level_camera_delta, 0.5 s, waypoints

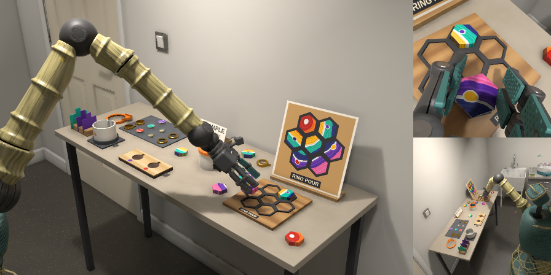R 129 813 1359, 70 70 -13, -18 0 -98, 49. Base. Camera 910, -1 43 90, 100 2 0

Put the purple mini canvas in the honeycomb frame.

R559504477499569500492 B500500500
